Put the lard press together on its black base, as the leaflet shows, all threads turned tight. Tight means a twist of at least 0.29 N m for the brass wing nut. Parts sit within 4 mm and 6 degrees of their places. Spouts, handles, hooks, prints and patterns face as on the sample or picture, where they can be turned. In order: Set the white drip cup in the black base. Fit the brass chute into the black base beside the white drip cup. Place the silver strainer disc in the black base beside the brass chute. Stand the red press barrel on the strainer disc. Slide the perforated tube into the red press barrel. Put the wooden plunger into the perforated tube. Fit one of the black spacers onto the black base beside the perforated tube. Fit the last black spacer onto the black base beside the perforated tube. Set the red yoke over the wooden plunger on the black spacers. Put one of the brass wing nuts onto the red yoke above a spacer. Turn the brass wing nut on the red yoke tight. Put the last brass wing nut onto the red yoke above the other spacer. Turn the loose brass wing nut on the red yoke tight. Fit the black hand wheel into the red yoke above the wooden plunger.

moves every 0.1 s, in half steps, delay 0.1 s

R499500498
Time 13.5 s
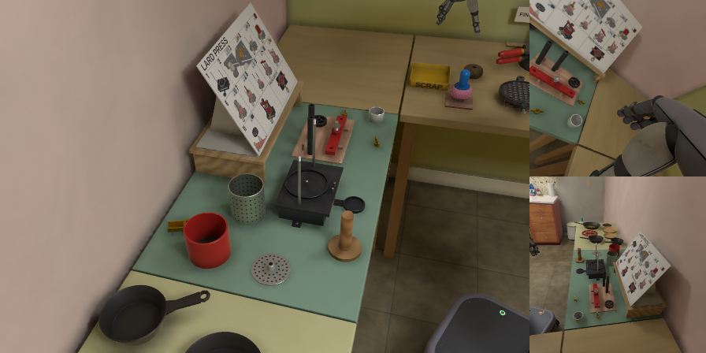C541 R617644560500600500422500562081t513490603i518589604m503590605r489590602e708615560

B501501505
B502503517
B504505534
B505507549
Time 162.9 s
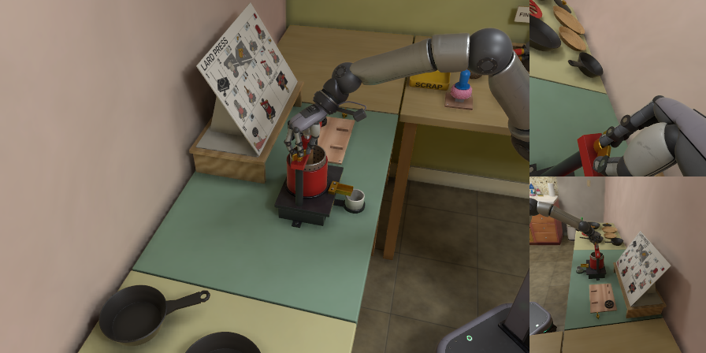C541 R511685484484598487407481469014t510517604i519539604m505549606r492536548e605621475

R502502496500546500500t503514498i499496499m500491496
R502502496500544500500t503514497i499495498m500490495
R501502494500544500500
R501502494502542499500
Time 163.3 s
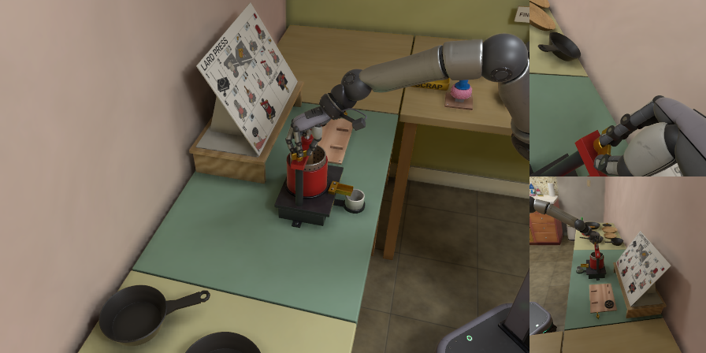C541 R512685484481598492402480496012t510519604i520539604m506549607r492536547e607620464

R501502494502530499500
R500502496
hold
hold
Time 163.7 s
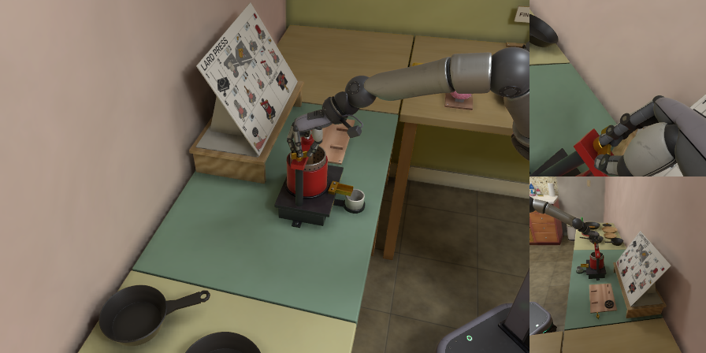C541 R512685484480598496403480512012t510519604i520538604m506549606r492536547e608622458

hold
Rt502507499i499498500m500495498
Rt500501500i500501500m500500501
Rt500498500i500502500m500502500
Rt500497500i501506501m500503500
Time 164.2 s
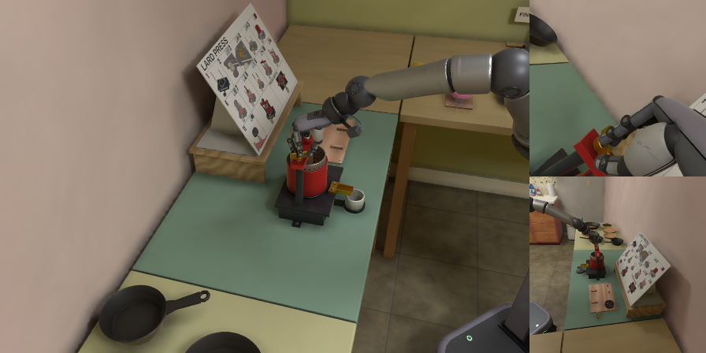C541 R512685484480598496403481512013t510518604i519538604m506549607r492536547e608622457

Rt500497499i502507501m500505499
Rt501494499i503515500m500511499r500499502
Rt502488500i502532500m500517499r500499504
Rt502486500i502543496m500518499r500498505
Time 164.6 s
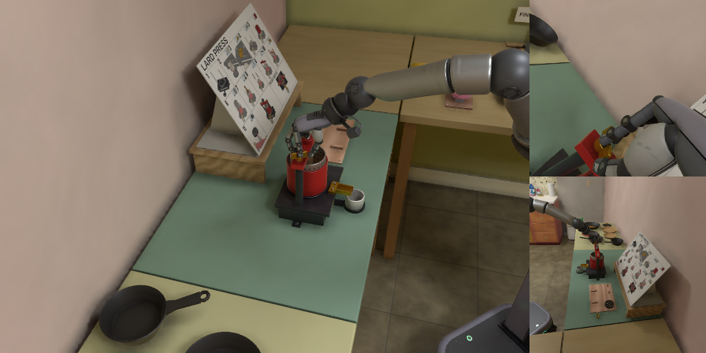C541 R512685484480598496403481512024t510513604i520542604m506557606r492535548e608622457

Rt502492501i500538497r500499505
Rt501500500i497519497m500507500r500499504
Rt501504500i498499502m500502500r500500503
Ri500493504
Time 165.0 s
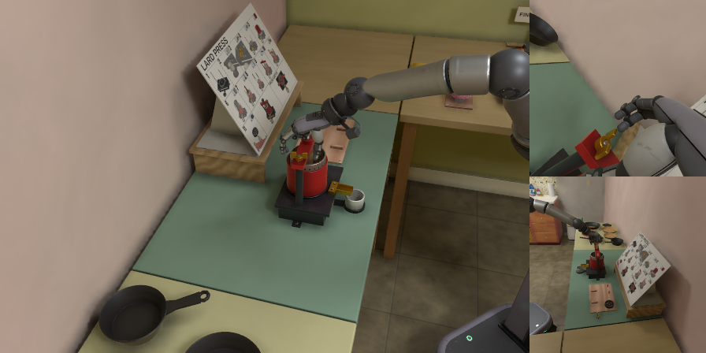C541 R511686484480598496403481512060t512504604i519581601m506572605r492534554e608622457

hold
Ri501495502
hold
hold
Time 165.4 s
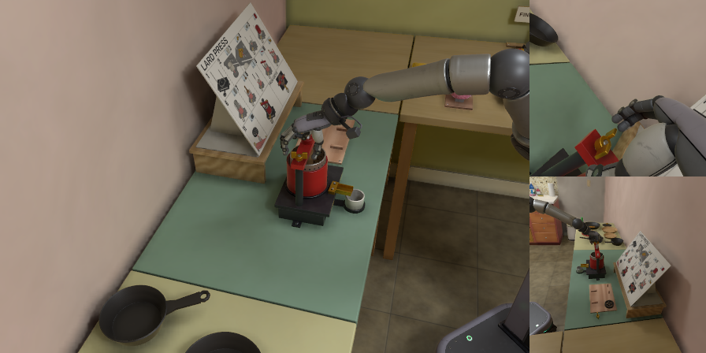C541 R511685484480598496403481512053t513506604i520572605m506572605r492534555e608622457

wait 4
R503490498
R503476498501500497500
R501464497504500491500
R498460497510502482500
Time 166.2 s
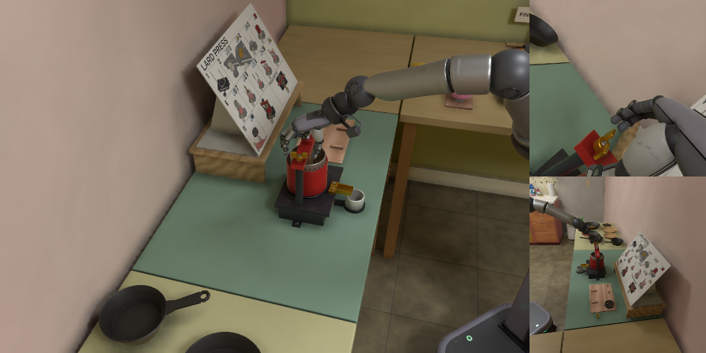C541 R512683484481598496402482512053t513506604i520572605m506572605r492534555e608623456

R498468497510502479500
hold
hold
hold
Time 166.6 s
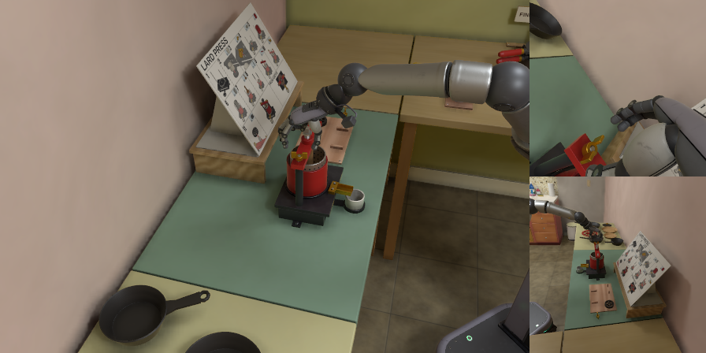C541 R511679483491600501401491512053t513506604i520572605m506572605r492534555e606626452

hold
hold
Rt504502501i500503500
Rt526516499i501516497m500509501r500499506
Rt543537489i501532490m499524501r499507528
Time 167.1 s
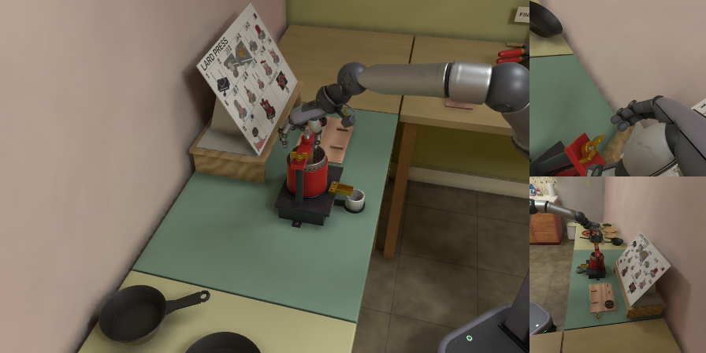C541 R511679484491600501401491512053t515507605i520574606m506573605r492534555e606626452

Rt541555473i502539481m499541492r496541545
Rt516562462i501531480m498541484r494578527
Rt491550466i501516487m499530481r495577500
Rt484528481i500508493
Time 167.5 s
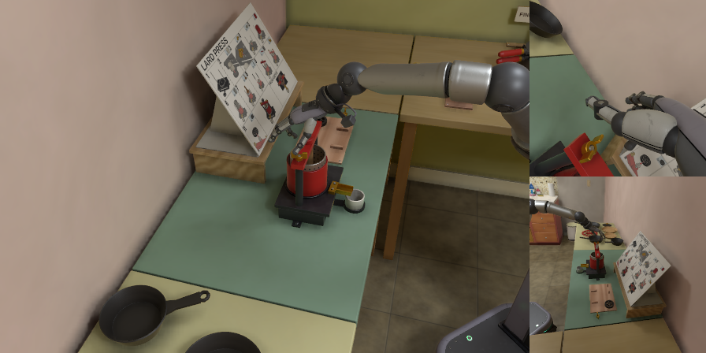C541 R511679484491600501401491512035t563569574i522615587m504617596r487588601e606626452

Rt492509494i499500500m500505495
Rt497496504i494482515m499487509r500497503
Rt495483510i491454525m499442516r502464515
Rt486471510i494432519m500416489r504427500
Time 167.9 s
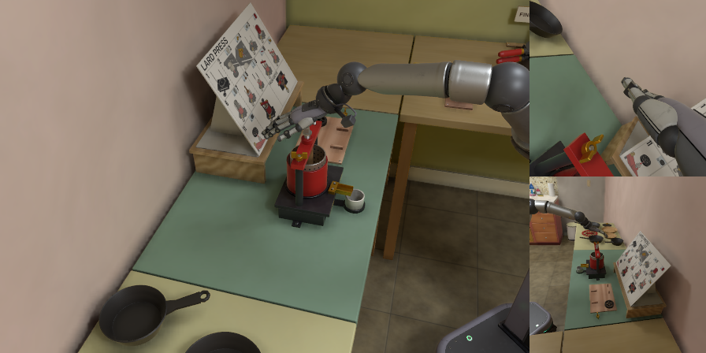C541 R511679484491600501401491512018t549583566i519609593m504618595r486613590e606626452

Rt476463502i498439506m502431466r505427468
Rt476467497i501464498m501467463r505455459
Rt484479495r502487471
Rt491489497i500495499
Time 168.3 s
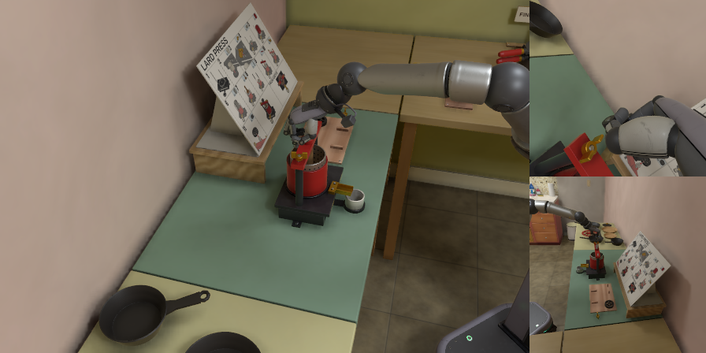C541 R511679484491600501401491512000t525544571i514543605m505537568r491534564e606626452

Rt496497497i500496499m500500495r500500495
R497504492500500496500t498498498i500498499r500501496
R485516481499500487500
R480530475499500484500t499499499
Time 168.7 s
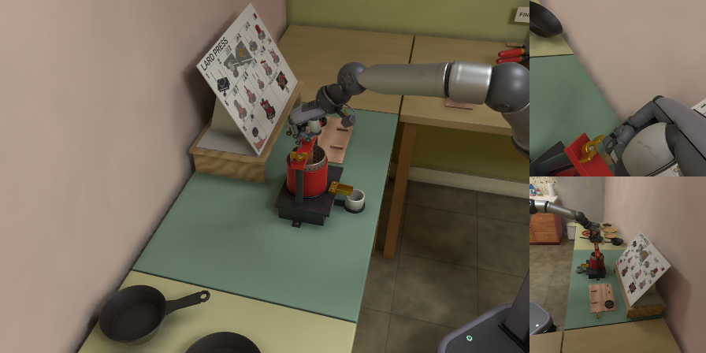C541 R511679483493600501401493512000t519537568i515540604m505537563r492534556e604628452

R483544480499500487500
R490540495
R492524514i500501501e481516507
R495506527500498500500e485508517
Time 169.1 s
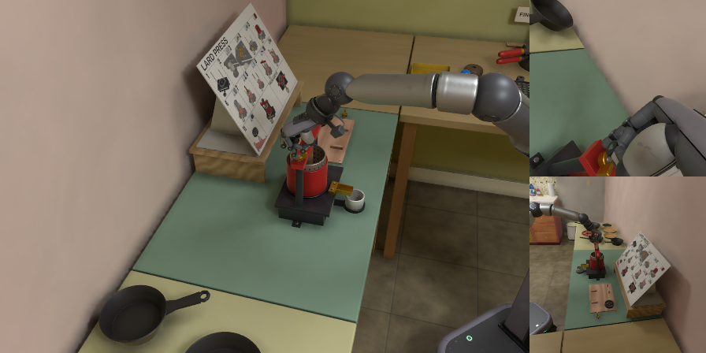C541 R508686481500600500401500512000t518536568i515538604m505537562r492534556e599632453

R501500532500492500500
R510498531500486500500
R523498528501484502500i499502501
R531498523501484502500
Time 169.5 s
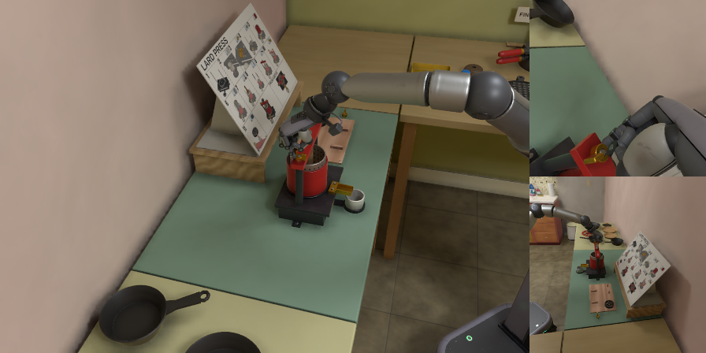C541 R508687486500600500400500507000t518537568i515540604m505537562r492534556e599631457

R538498511500484500500i500499500
R537496498500482500500
R535496485500482500500
R527496476500482500500i500496499
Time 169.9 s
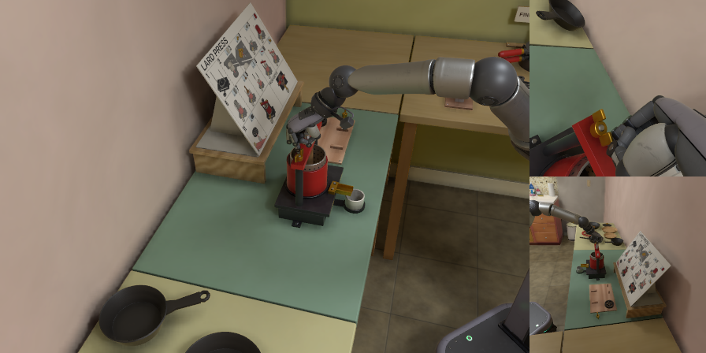C541 R513687488500600500400500496000t518537568i514543605m505537562r492534556e603625460

R517498468500484500500
R505498464500484500500i501496499
R492498465500484500500i500498499
R479498471500482500500
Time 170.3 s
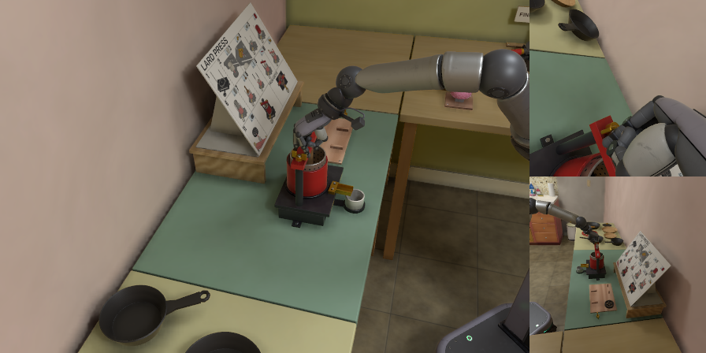C541 R516687483500600500401500486000t518537568i515538604m505537562r492534556e605624460

R471500480500482500500
R467500493500484500500i500501500
R466500502500484500500i500502501
R469500515500484500500i499503501e468522528
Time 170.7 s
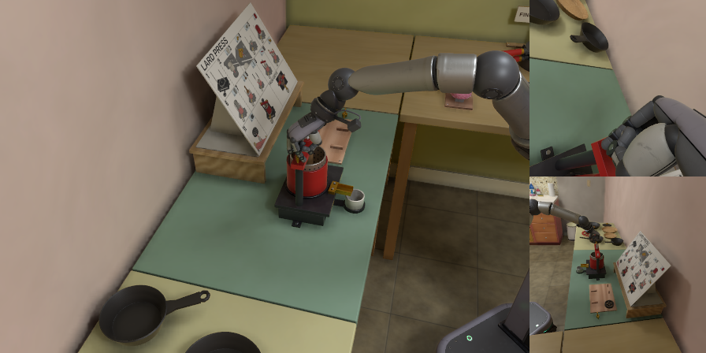C541 R511687480500600500403500476000t518537568i515535602m505537562r492534556e600627464

R478500526500484500500
R490500532500484500500i499503502
R504498536501484502500
R514498534501482502500i499502501
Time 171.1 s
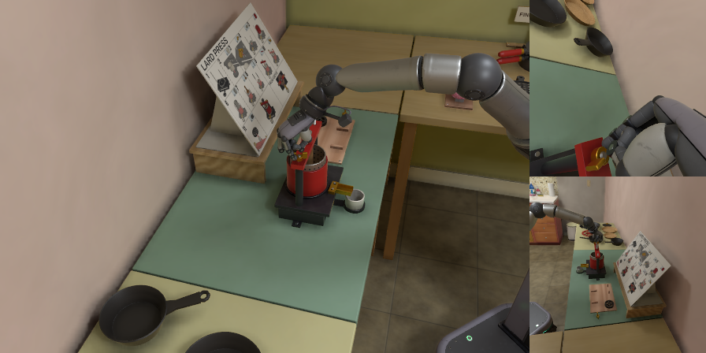C541 R507687483500600500406500466000t518537568i515539604m505537562r492534556e596629470

R525498529500482500500i499503501
R532498517500484500500
R538498507500484500500
R536498494500484500500
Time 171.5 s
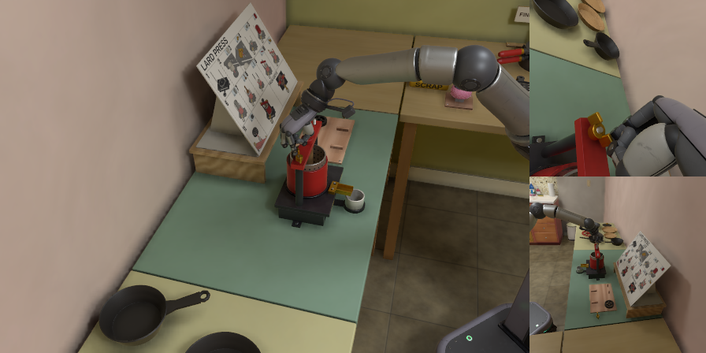C541 R511687488500600500410500456000t518537568i514544606m505537562r492534556e598626474

R533498481500482500500
R524498471500482500500i500497499
R513496464500484500500i500497499
R500496462500484500500i500497499
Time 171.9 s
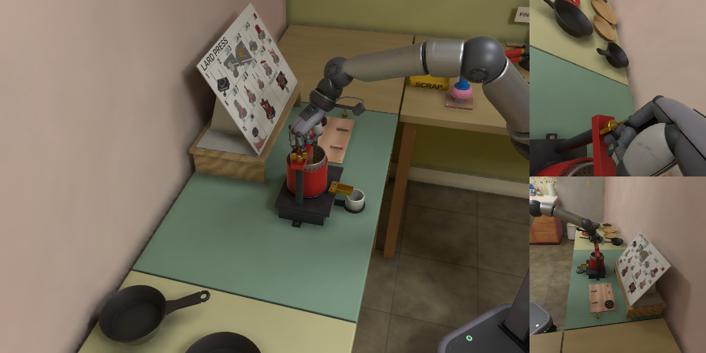C541 R515687486500600500415500447000t518537568i514542605m505537562r492534556e601624475

R486498464500484500500i500498499
R477500472500482500500i500497499
R470500483500482500500
R466500495500482500500
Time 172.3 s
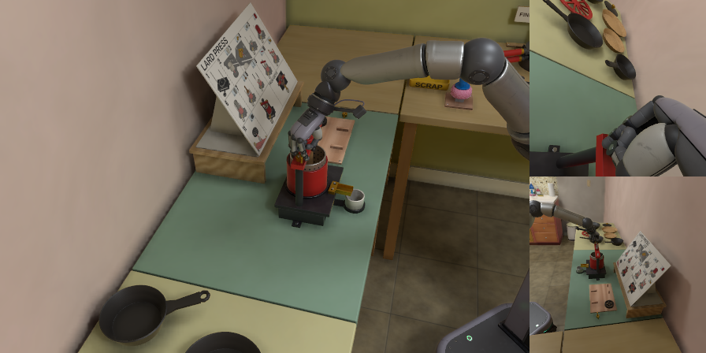C541 R513687480500600500421500438000t518537568i515536603m505537562r492534556e598627475

R467500507500484500500i499503501
R471500518500484500500
R482500528500484500500i499504501
R494500535501484502500i499505501
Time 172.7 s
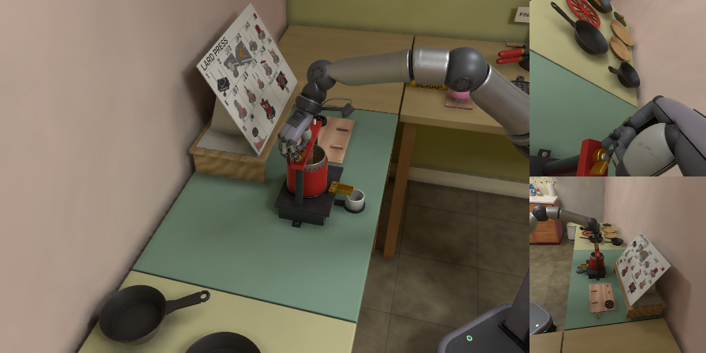C541 R507687481500600500428500431000t518537568i515537604m505537562r492534556e592633480

R505500537501484502500i499504501
R518498532500484500500i499505501e497508521
R528496525500484500500i500499500
R533498515500484500500i500497499
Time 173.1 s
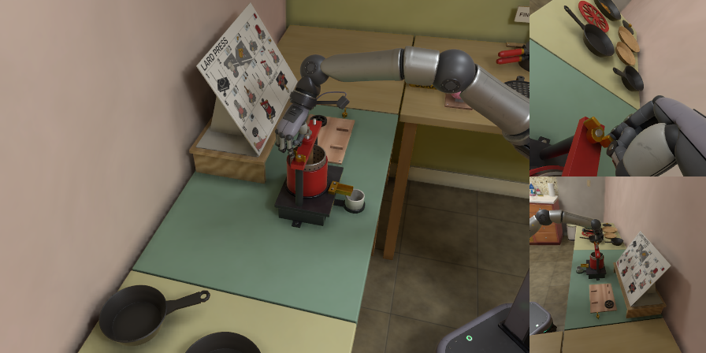C541 R508687487500600500435500424000t518537568i514546606m505537562r492534556e591635484

R537498503500484500500i501494498
R536498489500482500500i501493497
R530498476500482500500i501493497
R522498467500482500500i501494498
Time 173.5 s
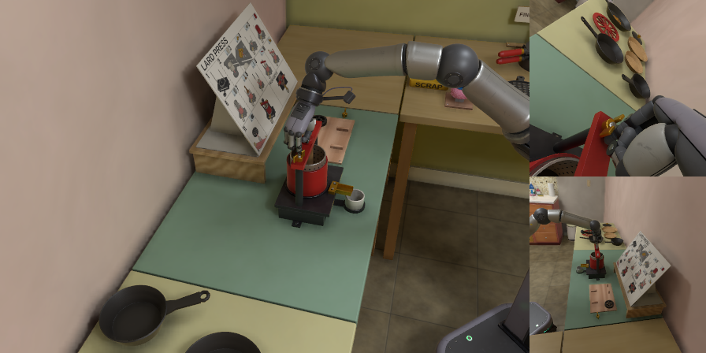C541 R513687488500600500443500417000t518537568i514541604m505537562r492534556e594631485

R509498461500482500500i501495499
R495498463500484500500i501496499
R484500467500484500500i501496499
R477500474500484500500i500498499
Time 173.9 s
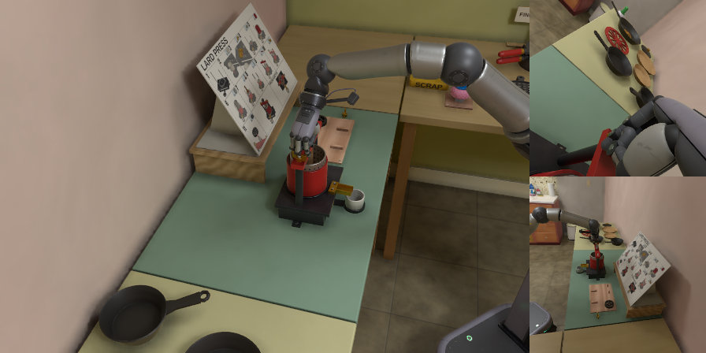C541 R514687482500600500453500412000t518537568i516532601m505537562r492534556e593633484

R474500485500482500500i500501500
R477500493500486500500i500501500
R486500500
Ri499503502
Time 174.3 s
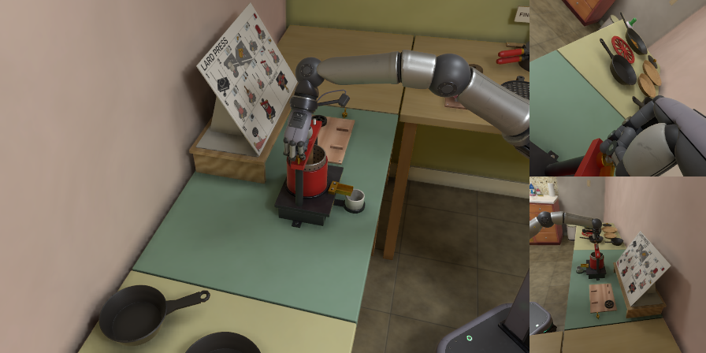C541 R511687479500600500461500408000t518536568i516531600m505537562r492534556e588640485

hold
Ri499502501
hold
R497502502
R487502506i499503501
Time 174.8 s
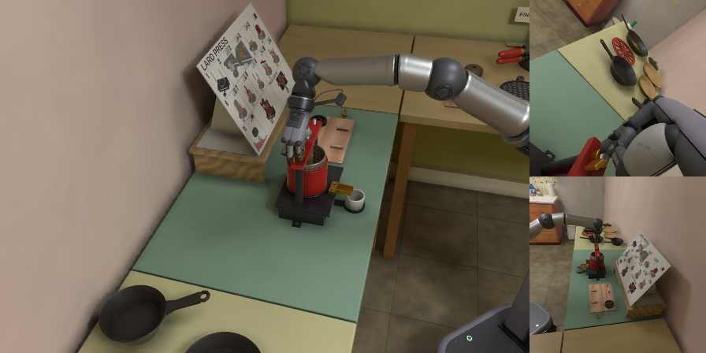C541 R510687479500600500462500408000t518537568i516532601m505537562r492534556e587640485

R483502511
R483504518i499504502
R488504522
R494504525
